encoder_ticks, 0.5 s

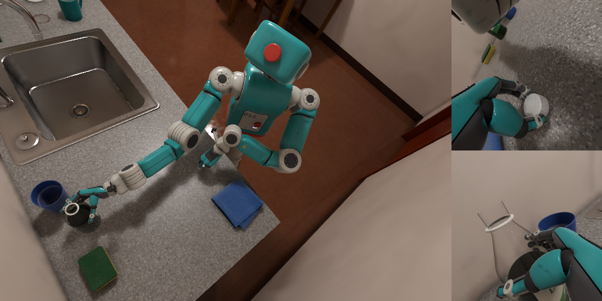R joints 61 18 33 41 -57 -23 121, 513 -454 111, 95 -21 -23, -21 -98 0, 61, tips 9 -7 81, 14 66 83, 2 61 83, -9 63 81, -19 62 71. L joints 70 -2 -86 107 36 -83 60, 255 -147 28, 0 0 -100, -71 71 0, 22, tips 10 -14 82, 15 -47 83, 4 -46 83, -6 -27 38, -14 -26 34. Torso joints 382. Camera 643 -200 787, -52 14 -85, -11 97 22
2742,2255,2425,2519,1400,1786,3426,61,9,-7,81,14,66,83,2,61,83,-9,63,81,-19,62,71,2846,2022,1072,3270,2457,1104,2734,22,10,-14,82,15,-47,83,4,-46,83,-6,-27,38,-14,-26,34,382

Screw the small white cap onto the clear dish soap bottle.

2603,2187,2420,2840,1632,1651,3205,45,8,22,83,14,52,85,3,52,82,-8,57,81,-18,62,71,2935,2118,1131,3402,2570,1057,2751,7,13,-42,70,14,-31,78,3,-32,76,-6,-27,38,-14,-27,34,382
